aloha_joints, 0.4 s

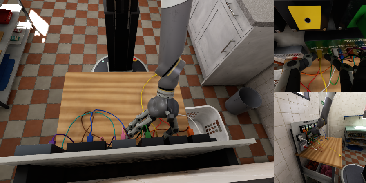R joints -5 59 5 102 43 -33 78, 758 48 954, 67 -13 -73, -19 -98 -1, 23, tips 0 -24 176, 30 124 157, 0 22 178, -30 119 161. Torso joints 966. Camera 861 -119 1565, -45 17 -88, 16 98 11
[-0.081, 1.038, 0.095, 1.776, 0.757, -0.571, 1.353, 0.15, 0.000, -0.024, 0.176, 0.030, 0.124, 0.157, 0.000, 0.022, 0.178, -0.030, 0.119, 0.161, 0.966]

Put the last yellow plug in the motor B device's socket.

[-0.028, 0.915, 0.148, 1.997, 0.698, -0.666, 1.437, 0.16, 0.000, -0.025, 0.176, 0.030, 0.126, 0.156, 0.000, 0.023, 0.178, -0.030, 0.125, 0.157, 0.966]
